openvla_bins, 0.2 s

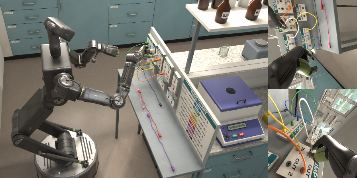R 131 -236 1964, 91 5 42, -29 -64 71, 0, tips 17 39 124, 17 56 125, 7 44 67, -10 41 59, -21 41 54. L -139 -261 2150, 25 -3 97, -93 -29 23, 12, tips 15 -28 124, 15 -66 125, 6 -44 74, -10 -40 66, -22 -39 60. Base. Camera 1373, 7 -75 -66

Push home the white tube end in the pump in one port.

128 128 128 128 128 128 0 128 128 128 128 128 128 128 128 128 128 128 128 128 128 128 128 128 128 128 128 128 30 128 128 128 128 128 128 128 128 128 128 128 128 128 128 128 128 128 128
